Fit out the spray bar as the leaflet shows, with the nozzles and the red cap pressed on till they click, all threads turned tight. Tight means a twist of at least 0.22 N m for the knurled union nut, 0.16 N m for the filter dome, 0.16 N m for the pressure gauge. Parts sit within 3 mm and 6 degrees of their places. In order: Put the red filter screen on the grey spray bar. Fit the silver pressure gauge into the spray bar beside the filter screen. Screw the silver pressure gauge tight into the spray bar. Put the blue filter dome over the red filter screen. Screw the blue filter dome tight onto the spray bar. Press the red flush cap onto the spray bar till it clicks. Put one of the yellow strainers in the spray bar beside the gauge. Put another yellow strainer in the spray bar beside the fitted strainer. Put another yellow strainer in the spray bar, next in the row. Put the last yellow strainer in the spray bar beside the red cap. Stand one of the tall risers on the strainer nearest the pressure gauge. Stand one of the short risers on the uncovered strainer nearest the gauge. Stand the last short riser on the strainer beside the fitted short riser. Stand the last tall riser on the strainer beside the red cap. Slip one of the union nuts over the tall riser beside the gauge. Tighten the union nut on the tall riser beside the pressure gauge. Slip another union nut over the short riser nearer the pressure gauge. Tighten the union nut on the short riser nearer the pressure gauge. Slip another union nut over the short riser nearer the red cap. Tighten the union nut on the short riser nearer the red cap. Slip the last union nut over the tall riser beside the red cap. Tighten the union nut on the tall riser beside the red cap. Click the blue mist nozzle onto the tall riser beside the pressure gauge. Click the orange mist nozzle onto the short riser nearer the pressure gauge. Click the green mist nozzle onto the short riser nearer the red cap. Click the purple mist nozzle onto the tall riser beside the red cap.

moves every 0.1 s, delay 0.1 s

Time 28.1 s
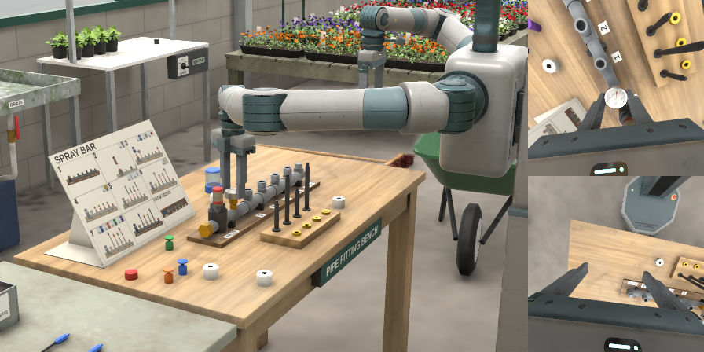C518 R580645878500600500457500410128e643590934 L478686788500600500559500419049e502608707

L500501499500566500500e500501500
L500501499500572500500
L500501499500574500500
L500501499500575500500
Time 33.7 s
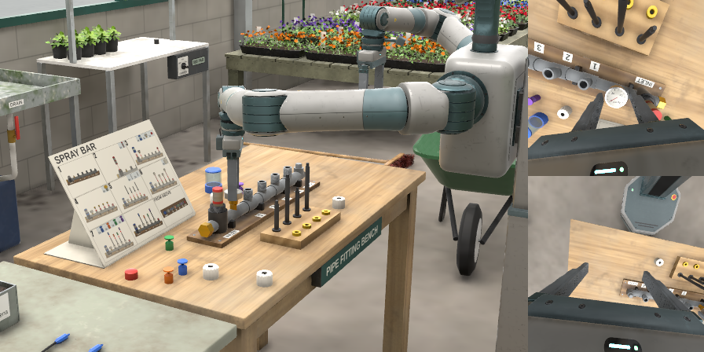C518 R580645878500600500457500410128e643590934 L478687788500600500528500404060e502608707

L501499499501444500460
L501499500501462500460
L501499499501479500460
L501500499500492500490
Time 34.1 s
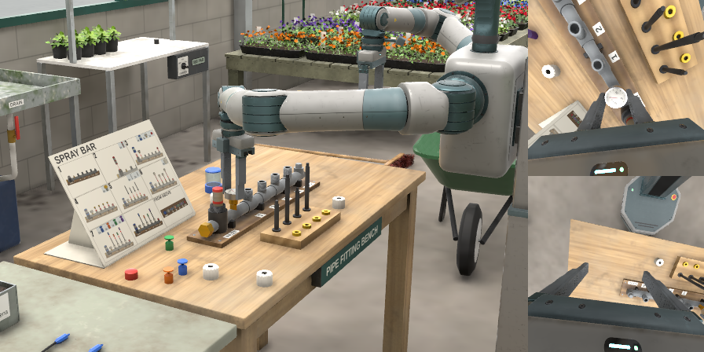C518 R580645878500600500457500410128e643590934 L478687788500600500570500428049e502608707

L501500499500498500490
L501500499500500500490
L501500499501501500500
L501500499500513500500
L501501499500528500500
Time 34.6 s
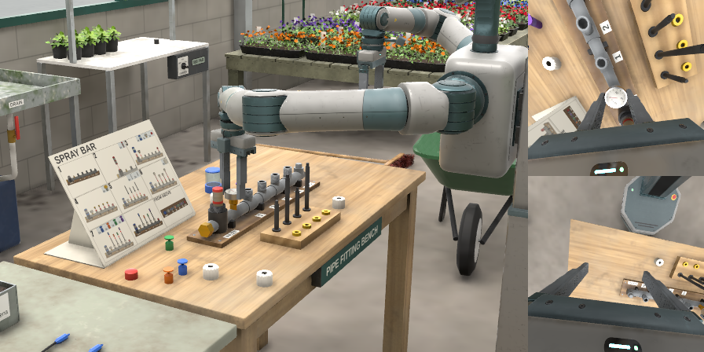C518 R580645878500600500457500410128e643590934 L478687788500600500572500430049e502608707

L501501499500547500500e500502501
L501501499500561500500
L501501499500569500500e500501501
L501501499500573500500
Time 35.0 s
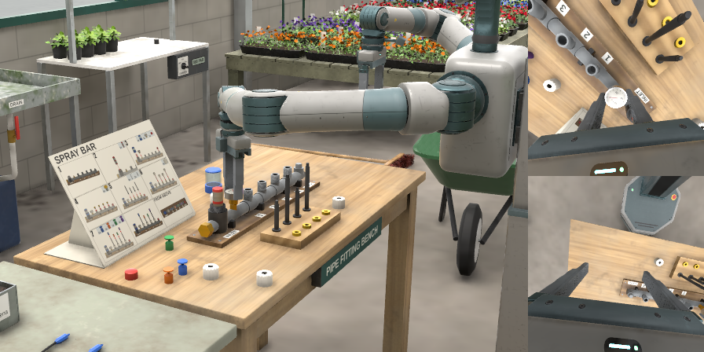C518 R580645878500600500457500410128e643590934 L478687788500600500528500404049e502608707

L501501499500574500500e499499503
L501501499500575500500
L501501500500575500500
L501501500500575500500
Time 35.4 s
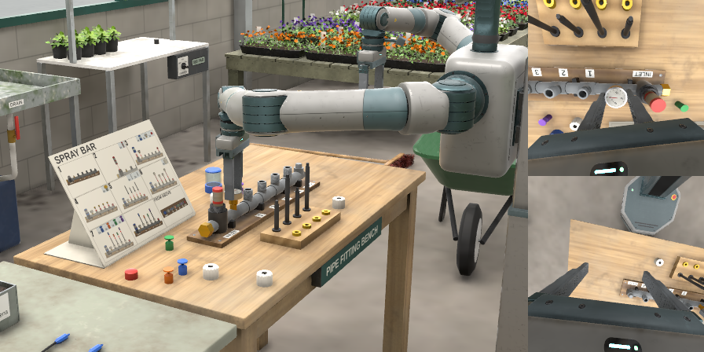C518 R580645878500600500457500410128e643590934 L478687788500600500449500414049e502608707

L501501500500575500500e499500503
L501501500500576500500
L501501500500576500500
L501501500500575500500
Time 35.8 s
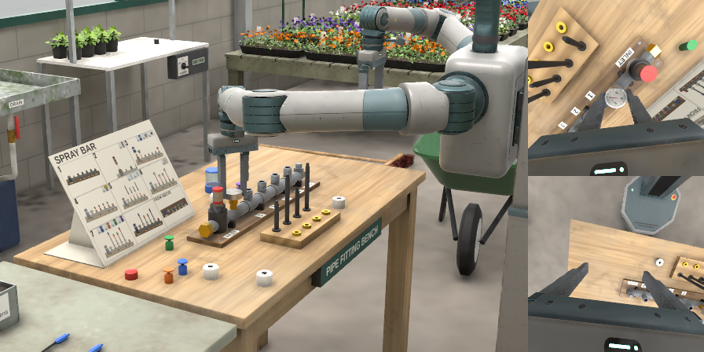C518 R580645878500600500457500410128e643590934 L478687788500600500402500481049e502608707

L501501500500575500500e499500503
L501501500500575500500
L501501500500575501500
L501501500500575501500
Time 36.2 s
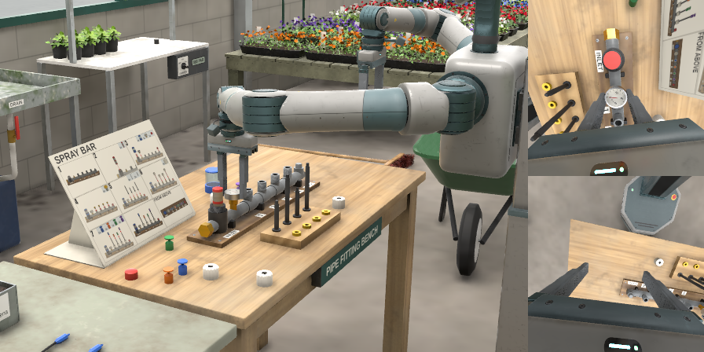C518 R580645878500600500457500410128e643590934 L478687788500600500420500560049e502608707

L501501500500575500500e500500501
L501501500500575500500
L501501500500575500500
L501501500500576500500
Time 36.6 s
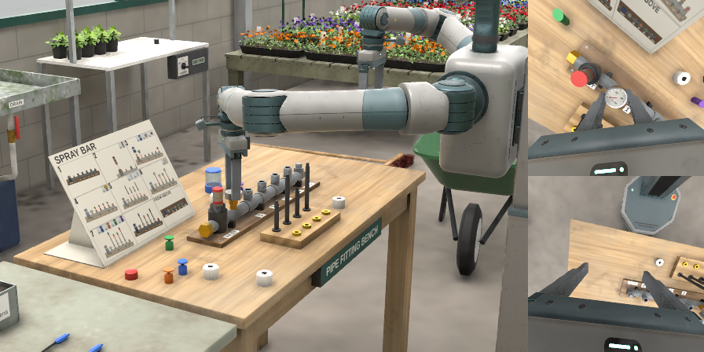C518 R580645878500600500457500410128e643590934 L478687788500600500490500600049e502608707

L501502500500575500500e500501501
L501502499501568500500
L501502499500557500500
L501501499500539500500
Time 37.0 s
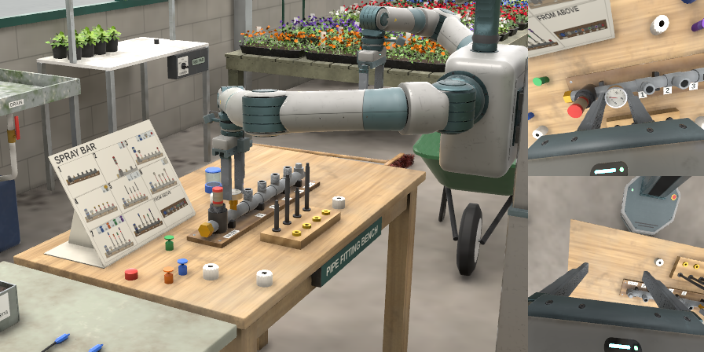C518 R580645878500600500457500410128e643590934 L478687788500600500570500571049e502608707

hold
hold
hold
hold
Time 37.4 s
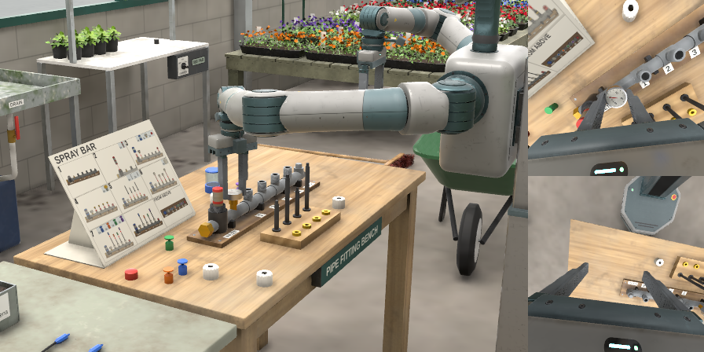C518 R580645878500600500457500410128e643590934 L478687788500600500582500558049e502608707

hold
L501501499501501500512
hold
hold
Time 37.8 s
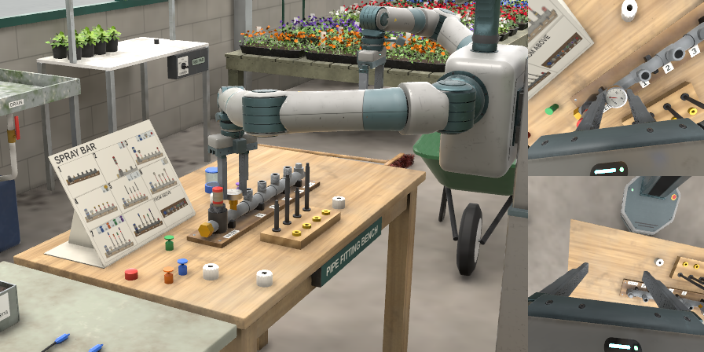C518 R580645878500600500457500410128e643590934 L478688788500600500582500557061e502609707

L501499500500500500500
L501499500500493500500
L501498500500479500500
L501498499500462500500e499497503
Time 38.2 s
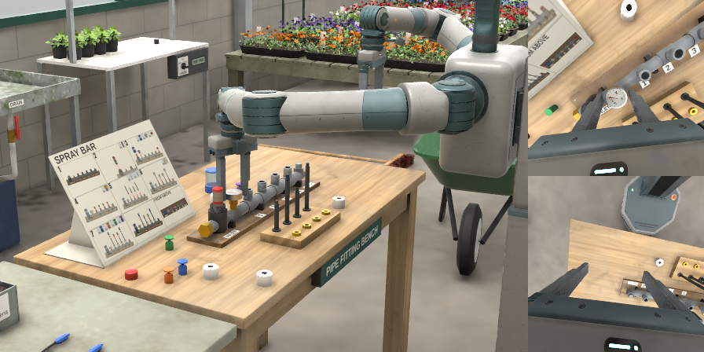C518 R580645878500600500457500410128e643590934 L478688788500600500580500560061e502609707

L500498499500446500500
L500498499500435500500
L501499499500429500500
L501499499500426500500e500502501
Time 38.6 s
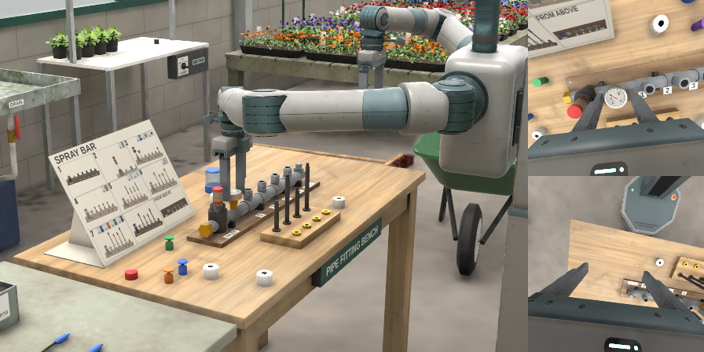C518 R580645878500600500457500410128e643590934 L478687788500600500533500594061e502608707

L501499499500426500500
L501499499500426500500e499498503
L501499499500426500500
L501499499500425500500
